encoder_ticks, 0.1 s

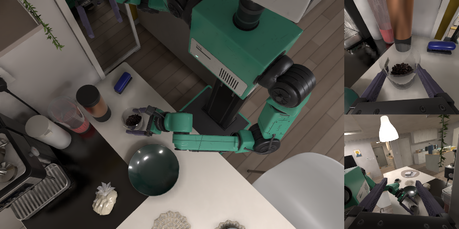R joints -10 46 52 109 -45 95 -33, 316 -272 383, 36 93 -10, 88 -37 -29, 80. L joints 9 17 -38 108 -144 51 -19, 406 -124 42, 44 -69 -58, -84 -54 0, 75. Torso joints 812. Camera 498 192 970, -22 -24 -95, -72 69 0
1933,2567,2636,3283,1534,3124,1668,80,2151,2247,1612,3280,407,2629,1833,75,812

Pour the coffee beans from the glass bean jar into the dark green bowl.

1933,2566,2637,3285,1535,3124,1669,80,2158,2241,1625,3333,379,2680,1872,65,812
